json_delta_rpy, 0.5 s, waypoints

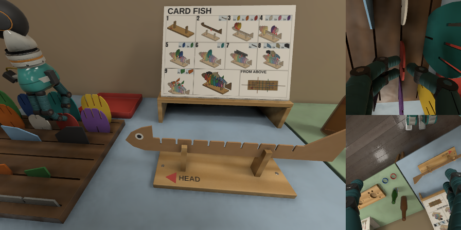R 316 -196 484, 0 0 -100, 0 100 0, 126, tips 0 -75 146, 12 74 147, -12 74 147. L 315 516 64, 10 5 -99, 89 45 11, 9, tips 0 14 145, 12 -13 146, -12 -13 146. Base. Head 32 32. Camera 184 47 283, 72 44 -53, 52 -85 0

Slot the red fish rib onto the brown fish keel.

{"right": {"position": {"x": 0.0, "y": -0.1, "z": 0.0}}, "left": {"position": {"x": 0.1, "y": -0.6, "z": 0.0}, "grip": 0.00, "thumb": {"thumb_x": 0.0, "thumb_y": -7.5, "thumb_z": 0.0}, "index": {"index_x": 0.0, "index_y": 7.8, "index_z": 0.2}, "middle": {"middle_x": 0.0, "middle_y": 7.8, "middle_z": 0.1}}, "base": {"forward": -0.2, "left": 0.2, "turn_left": 0.0}, "head": {"pan": -0.1, "tilt": -0.1}}
